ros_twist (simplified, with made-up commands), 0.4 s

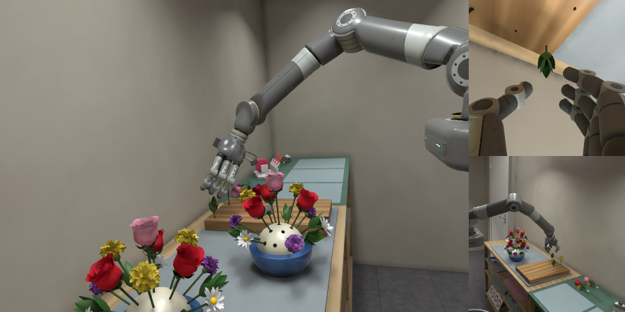R 779 -127 158, 47 31 -83, -50 86 4, 47, tips 0 -36 176, 30 34 178, 0 34 178, -30 34 178. Base. Camera 321 837 426, 35 -92 -16, -94 -34 -9

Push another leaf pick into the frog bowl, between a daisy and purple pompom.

twist: {linear: {x: 0.006, y: -0.005, z: -0.011}, angular: {x: 0.01, y: -0.02, z: 0.00}}
gripper: {position: 0.047}
thumb: {thumb_x: 0.000, thumb_y: 0.000, thumb_z: 0.000}
index: {index_x: 0.000, index_y: 0.000, index_z: 0.000}
middle: {middle_x: 0.000, middle_y: 0.000, middle_z: 0.000}
ring: {ring_x: 0.000, ring_y: 0.000, ring_z: 0.000}
cmd_vel: {linear: {x: 0.000, y: 0.000}, angular: {z: 0.000}}
